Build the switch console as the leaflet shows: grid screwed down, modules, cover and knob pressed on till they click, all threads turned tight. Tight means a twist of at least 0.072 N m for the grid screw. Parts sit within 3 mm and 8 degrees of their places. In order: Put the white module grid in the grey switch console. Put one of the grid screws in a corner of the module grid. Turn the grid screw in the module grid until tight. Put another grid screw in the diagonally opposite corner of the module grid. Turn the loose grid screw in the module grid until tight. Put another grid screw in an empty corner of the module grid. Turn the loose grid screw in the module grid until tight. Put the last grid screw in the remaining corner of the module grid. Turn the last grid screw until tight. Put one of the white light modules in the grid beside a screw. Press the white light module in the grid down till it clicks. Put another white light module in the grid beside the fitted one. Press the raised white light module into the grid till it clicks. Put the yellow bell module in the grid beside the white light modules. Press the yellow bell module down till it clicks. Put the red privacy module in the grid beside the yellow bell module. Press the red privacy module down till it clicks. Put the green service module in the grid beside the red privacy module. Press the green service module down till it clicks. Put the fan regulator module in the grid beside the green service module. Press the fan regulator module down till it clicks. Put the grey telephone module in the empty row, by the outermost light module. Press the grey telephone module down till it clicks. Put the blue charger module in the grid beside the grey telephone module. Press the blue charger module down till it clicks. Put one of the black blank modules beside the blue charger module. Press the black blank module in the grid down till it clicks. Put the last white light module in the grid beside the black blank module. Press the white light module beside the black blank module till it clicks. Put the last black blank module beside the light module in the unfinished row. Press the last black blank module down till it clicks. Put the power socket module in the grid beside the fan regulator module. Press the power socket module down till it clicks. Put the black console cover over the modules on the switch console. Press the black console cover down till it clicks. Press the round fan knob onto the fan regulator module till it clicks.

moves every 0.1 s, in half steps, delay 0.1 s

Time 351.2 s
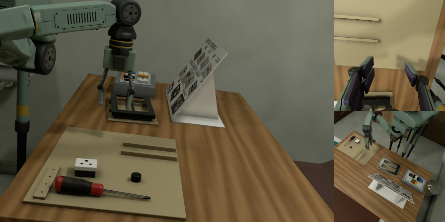C517 R473585519500600501400500490062e391544487

R487500369498498501500e448498509
R484500368e461514503
R484504368e467498507
R484510372497498499500e476488510
R482518381e484502503
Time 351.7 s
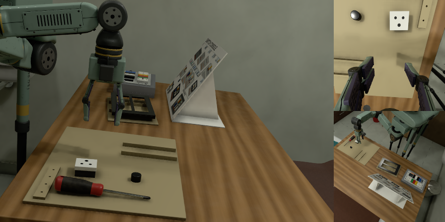C517 R469586485500600501401500489062e380543490

R487530401e494520496
R492542427
R495548455
R499542479
R500528494
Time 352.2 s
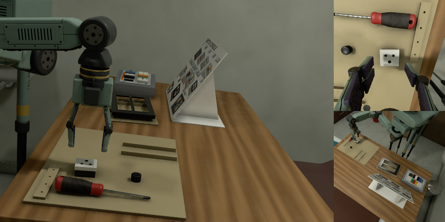C517 R466596468500600501401500488062e379549488

R502514499
hold
hold
hold
R500510500500498500500
R500520500
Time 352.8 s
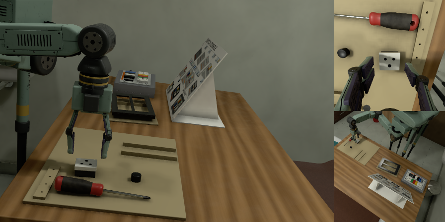C517 R466598468500600500401500488062e379550488

R500526500
R500524500
R500520500
R500514500
R500508500
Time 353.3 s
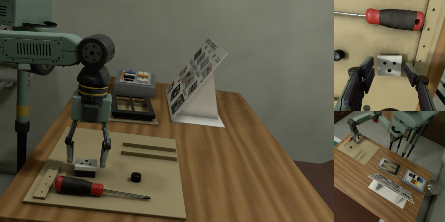C517 R466604468500600500401500487062e378553488

hold
hold
R500500500500500500475
hold
hold
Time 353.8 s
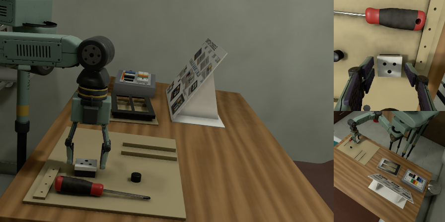C517 R466604468500600500401500487057e378553488

hold
hold
hold
hold
hold
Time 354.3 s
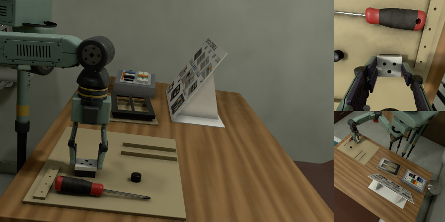C517 R466604468500600500401500487048e378553488

hold
hold
R500482500
R500460500
R501434508500502500500
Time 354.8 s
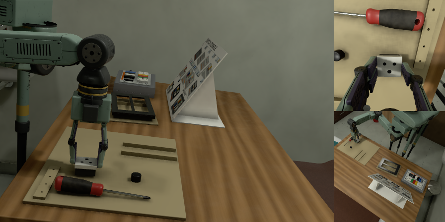C517 R466600468500600500401500488048e378552488

R504420524500504500500
R509420558501512502500
R512434591501520502500
R514460614500526500500
R513478624502530499500
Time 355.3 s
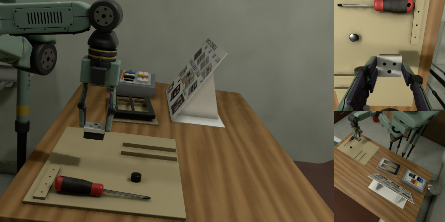C517 R468583486500600499400500501048e380540491

R513492629502532499500e509460514
R513500629503532501500e520476504
R510502628502532499500e533490497
R510502628502532499500e545500491
R510500628504532499500e556498491
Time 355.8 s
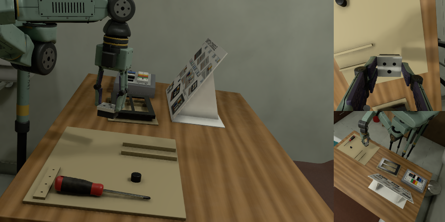C517 R472582519500600498404500529048e387534492

R511500630504530499500e570504489
R508502628502532499500e583498495
R508502628503532501500e595498499
R508502628503532501500e609500505
R507500631502532499500e620502511
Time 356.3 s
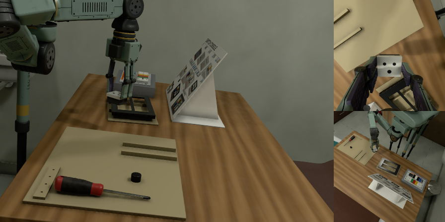C517 R474582556499600499418500558048e409533491

R505500632502532499500e629502523
R504500628502532499500e631502535
R504502630502532499500e642510550
R505502632502532499500e641510566
R503500632504532499500e634508581
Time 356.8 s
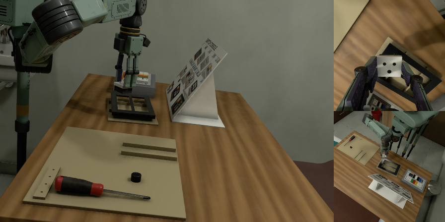C517 R475582587500600499436501577048e445533503

R500500629502532499500e621504594
R500500629502532499500e612504605
R500500629502530499500e598504612
R500500629502530499500e583500617
R498500630502532499500e575508624
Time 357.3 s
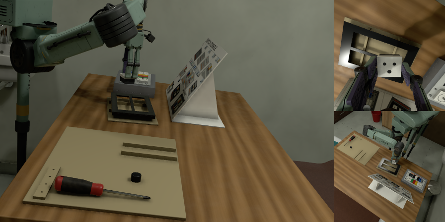C517 R475582620499600499460501591048e473533531

R499500632502532499500e559502628
R497500628504532499500e548512627
R496502630503532497500e535508627
R495506627501530497500e519496623
R497510615502526499500e507494612
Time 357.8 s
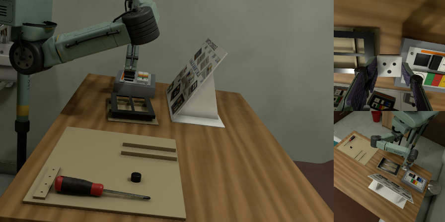C517 R474582654499600499488501599048e484534566

R498514598504518499500e512524595
R498524579504512499500e512536576
R498532556502506499500
R500530530
R501522510
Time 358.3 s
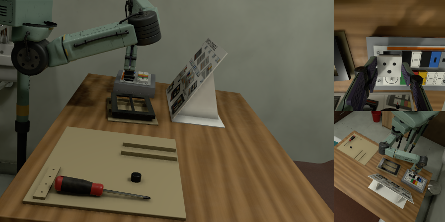C517 R473588672500600500498500600048e486539584

R503514501
hold
hold
hold
R500508500
R501516502
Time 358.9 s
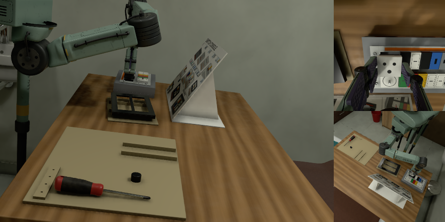C517 R473590673500600500497500600048e487540584

R501520502
R500516500
R500514500
R500514500
R500514500
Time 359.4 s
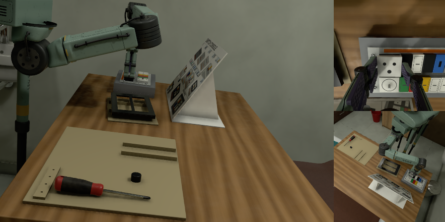C517 R473595673500600500497500600048e487542584

R500512500
R500508500
hold
hold
hold
R500500500500500500510
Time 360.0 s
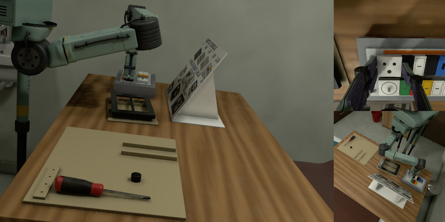C517 R473597673500600500497500600048e487543584

R500500500500500500507
hold
hold
R500494500
R500486500
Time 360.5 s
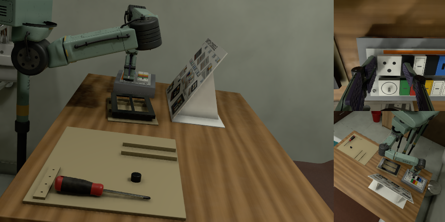C517 R473597673500600500497500600055e487542584

R500482500
R500488500
R500494500
hold
hold
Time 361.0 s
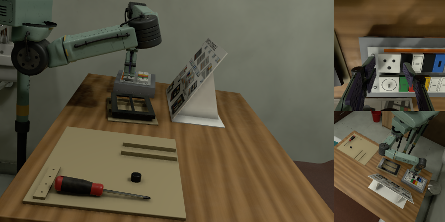C517 R473594673500600500497500600055e487541584

R500500500500500500465
hold
hold
hold
hold
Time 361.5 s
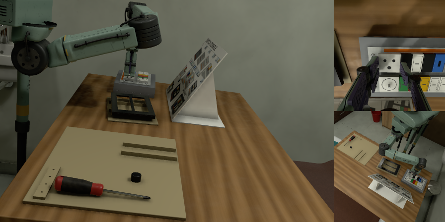C517 R473594673500600500497500600030e487541584

hold
hold
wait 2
R500508500
R500516500
R499522498
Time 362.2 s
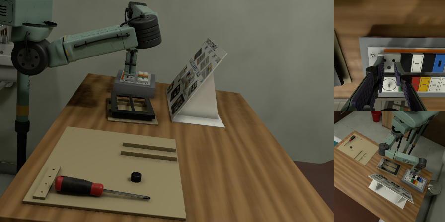C517 R473595673500600500497500600020e487542584

R499522498
R500520500
R500524500
R500524500
hold
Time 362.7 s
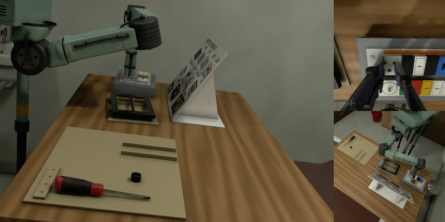C517 R473597673500600500497500600020e487542584

hold
R500506500
R501486497500500500510
R501458485500494500500
R503436467500486500500e497482472
R509448440500464500500
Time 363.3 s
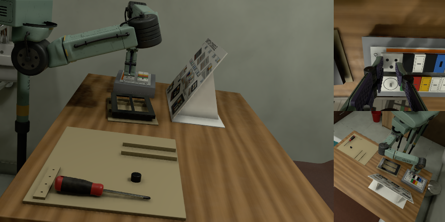C517 R473589669500600500493500600030e487540581

R514472417500442500500
R514486404500430500500
R511492403498428501500
R513498402498428501500e496520408
R515500402498428501500e484506404
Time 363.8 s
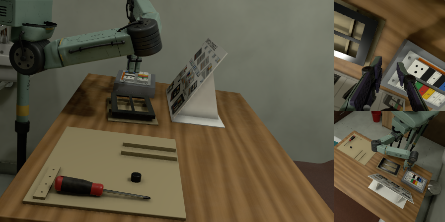C517 R477585643500600501433499575030e487544558

R515500402498428501500e472492400
R514502400498426501500e468500401
R512504401498426501500e462504403
R513510402498428501500e454502404
R514518411498432501500e453504413
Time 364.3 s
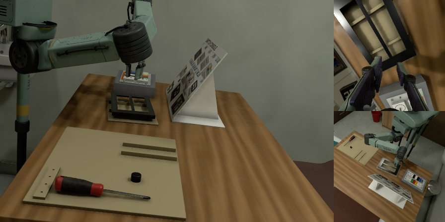C517 R480586620500600501403500524030e478544531

R512528418498436501500e451504420
R509538435498450501500e462512439
R505540460498470501500
R502534482500484500500
R502526493
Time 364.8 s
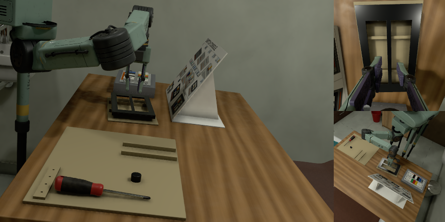C517 R482595606500600501401500486030e470549517

R499514498
R500504500
hold
hold
R500512500
R500526500
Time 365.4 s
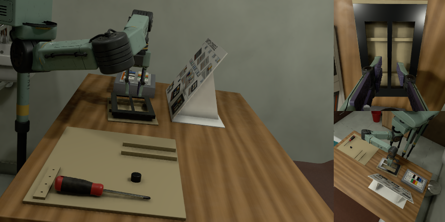C517 R482596605500600501401500486030e470550517

R500532500
R500530500
R500524500
R500518500
R499512498
